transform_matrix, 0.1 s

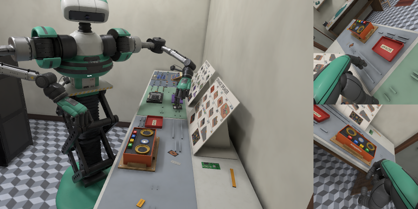R 408 -216 928, 0 1 -100, 77 64 0, 10, tips 18 29 107, 18 64 108, 6 44 74, -10 41 66, -21 39 60. L 394 389 915, 0 1 -100, -44 90 0, 87, tips 15 4 125, 23 -98 126, 6 -98 125, -10 -40 66, -22 -39 60. Base. Camera 1159 -500 1347, -68 63 -37, 66 75 5
right matrix: -0.644 0.765 -0.004 0.408 0.765 0.644 0.006 -0.216 0.007 0.001 -1.000 0.928; gripper: 0.010; thumb: 0.018 0.029 0.107; index: 0.018 0.064 0.108; middle: 0.006 0.044 0.074; ring: -0.010 0.041 0.066; little: -0.021 0.039 0.060
left matrix: -0.897 -0.441 0.001 0.394 -0.441 0.897 0.005 0.389 -0.003 0.004 -1.000 0.915; gripper: 0.087; thumb: 0.015 0.004 0.125; index: 0.023 -0.098 0.126; middle: 0.006 -0.098 0.125; ring: -0.010 -0.040 0.066; little: -0.022 -0.039 0.060
base: 0.000 0.000 0.000

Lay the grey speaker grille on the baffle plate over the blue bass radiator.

right matrix: -0.644 0.765 -0.002 0.407 0.765 0.644 0.004 -0.215 0.004 0.001 -1.000 0.929; thumb: 0.018 0.030 0.107; index: 0.018 0.063 0.107
left matrix: -0.897 -0.442 0.002 0.393 -0.442 0.897 0.003 0.391 -0.003 0.001 -1.000 0.914; thumb: 0.015 0.004 0.124; middle: 0.006 -0.099 0.125; little: -0.021 -0.039 0.060
base: -0.011 0.016 0.010
